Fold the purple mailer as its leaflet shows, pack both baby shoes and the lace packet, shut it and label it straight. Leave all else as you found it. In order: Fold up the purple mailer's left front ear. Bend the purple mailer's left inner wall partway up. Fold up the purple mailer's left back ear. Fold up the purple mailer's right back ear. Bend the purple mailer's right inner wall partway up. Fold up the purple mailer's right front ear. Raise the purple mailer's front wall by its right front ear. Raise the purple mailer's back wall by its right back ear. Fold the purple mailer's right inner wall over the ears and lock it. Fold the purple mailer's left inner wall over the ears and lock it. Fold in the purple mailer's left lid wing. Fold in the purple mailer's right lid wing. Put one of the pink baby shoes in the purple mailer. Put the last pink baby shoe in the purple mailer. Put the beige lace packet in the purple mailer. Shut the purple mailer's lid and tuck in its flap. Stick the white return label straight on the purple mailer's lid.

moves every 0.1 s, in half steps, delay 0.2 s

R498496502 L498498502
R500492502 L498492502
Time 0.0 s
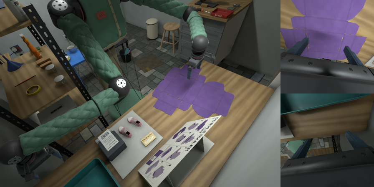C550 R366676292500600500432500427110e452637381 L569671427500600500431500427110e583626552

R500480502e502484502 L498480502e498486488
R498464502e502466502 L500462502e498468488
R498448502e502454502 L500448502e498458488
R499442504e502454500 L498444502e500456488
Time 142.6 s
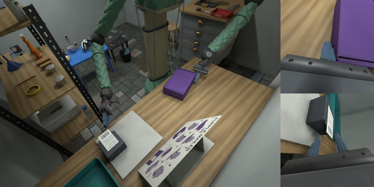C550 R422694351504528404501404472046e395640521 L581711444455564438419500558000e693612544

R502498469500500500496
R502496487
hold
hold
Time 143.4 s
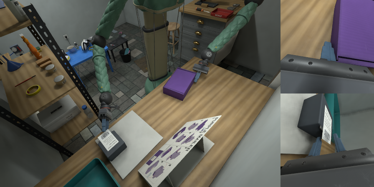C550 R422694342504528404501404472028e399640514 L581711444455564438419500558000e693612544

hold
R501498504
hold
hold
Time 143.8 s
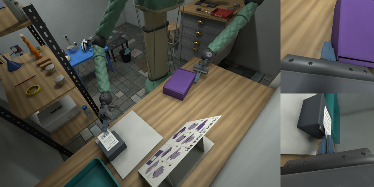C550 R422694341504527404501404473001e399640514 L581711444455564438419500558000e693612544

R501482506
R500458508
R499422516
R501400526
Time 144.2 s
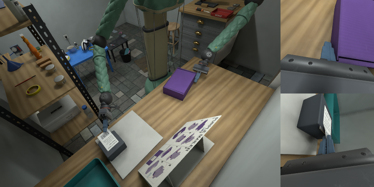C550 R422692342504527404501404473000e396637514 L581711443455564438419500558000e693612544

R511406545
R526428560500498500500
R554460567500496500500e469470518
R577484569500496500500
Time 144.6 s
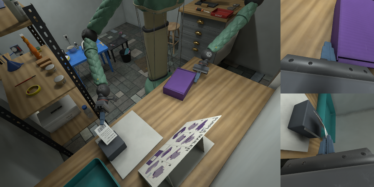C550 R424674349504528404501404472000e381621518 L581711444455564438419500558000e694612544

R589498570498494500500
R591500570498494500500
R589500570498494500500
R589496570
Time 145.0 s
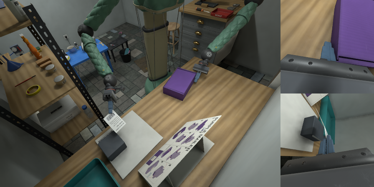C550 R440672363507528404502404473000e379622524 L581711444455564438419500558000e694613544

R590500574500494498500e516528517
R589498570e517526513
R591500572498494500500e521532514
R589500570498494500500e523536514
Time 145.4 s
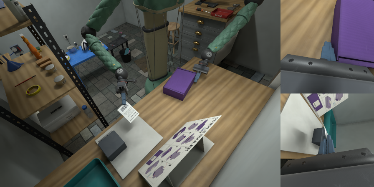C550 R459672377511527404503404473000e381627530 L581711444455564438419500558000e693612544

R591500572498494500500
R589498570498494500500 L503492504
R589500570500494498500 L513468506
R590500572500494498500 L522440510
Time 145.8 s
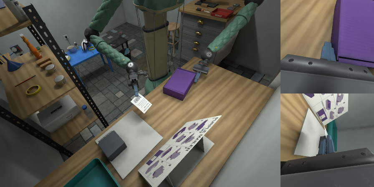C550 R478673392514526405504404474000e385635535 L581711444455564438419500558000e694612544

R590498572498494500500e537540511 L519416513e531436492
R590498572498494500500e539540511 L509406513500496500500e528434486
R589498570e543544512 L497420505506484501500e512452477
R589502570500494500500 L489442496515472501500
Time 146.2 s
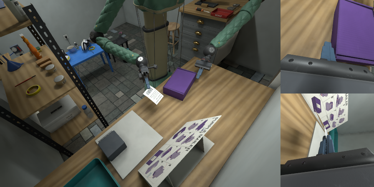C550 R497673406518526405505403475000e392643540 L585698445455564438419500558000e700601544

R589502570500494500500 L481466487521460504500
R590502572498494500500 L476482482527452505500
R589500570498494498500 L475492485529448504500e453518448
R591500572 L475490485529446504500e448518445
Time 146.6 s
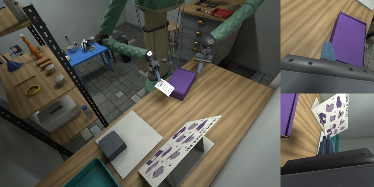C550 R516674421521526406506403475000e402652545 L582688444469571437408492537000e697600538

R587500571500496500500 L475492485530448506500e445520448
R583510571500494500500 L475492485530446506500e441522448
R562540567 L473490485529446504500e439522449
R539572562 L471490487529446504500e435522450
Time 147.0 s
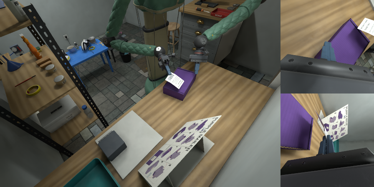C550 R535675435524525406506403476000e414661551 L577686440488583446401484497000e686604528

R512580542 L471488487529448504500e436520453
R494570524 L471488487530448506500e435522458
R492542510 L471490487530446506500e435522460
L471490489529446504500
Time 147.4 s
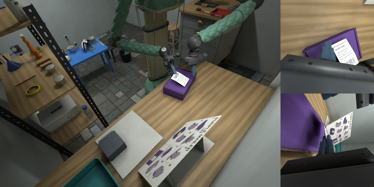C550 R541691446526525407506403476000e419665561 L570684436504594467414487451000e673608518

R500498502 L469488490529448504500
L472488491527452505500
L481490496517468503500
hold
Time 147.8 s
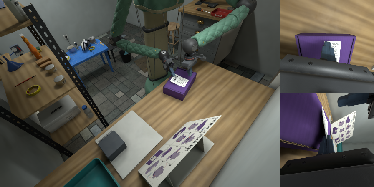C550 R541693446526525407506403476000e419665562 L564683433509599489435497424000e660613512

hold
hold
hold
hold
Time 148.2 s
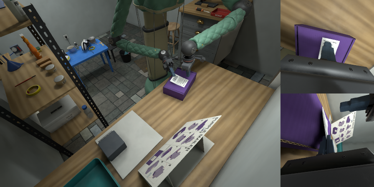C550 R541693446526525407506403476000e419665562 L562682433509599495443501418000e658614511

R498498500 L500498500
R498500500 L502498500
hold
hold
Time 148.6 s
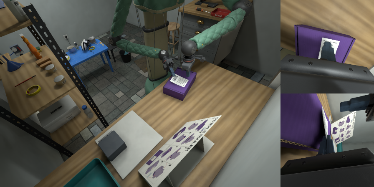C550 R541693446526525407506403476000e419665562 L562683433509599494443501418000e658614511

hold
R503500506500498500500 L483518497498500502538e480506492
R505502507500496500500 L468538492
R503504506 L471552496500498502500
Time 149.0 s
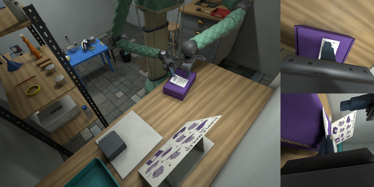C550 R541693446526525407506403476000e419665562 L562683432509599494443500418000e657614511

R502502502 L486552501
R502500502 L499542504
R503498504 L503530504
L503522504
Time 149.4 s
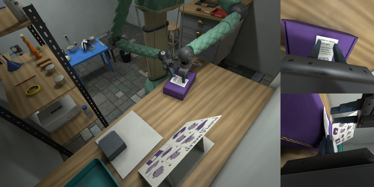C550 R541694446527525407507403476000e419665562 L557695431508600495444500417038e651619511

L500514502
L500508502
hold
L500506502
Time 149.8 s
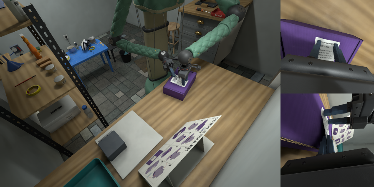C550 R541694446527525407507403476000e419665562 L558698431508600495444500417038e650621512

hold
R500496502500500500512
hold
R500494502
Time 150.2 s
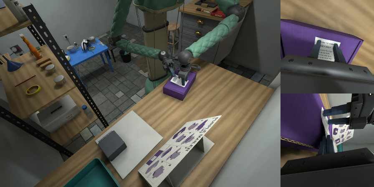C550 R541694446527525407507403476001e419665562 L558698431508600495444501417038e650621512

R500492502
R499490506
R493488526
R485484550e477486519
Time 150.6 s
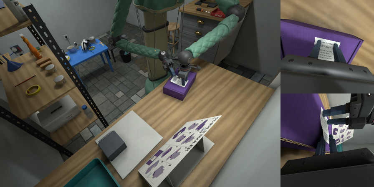C550 R541693446527525407507403476012e419665561 L557698431508600495444500417038e650621512

R480472573
R478462578
R484474556
R494488522
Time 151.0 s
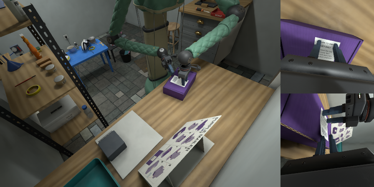C550 R538690457527525407507403476012e412661570 L557698431508600495444500417038e650621512

hold
R502498500
R494496503500500500540 L500502502
R459490510500500500540 L499494504e497494493
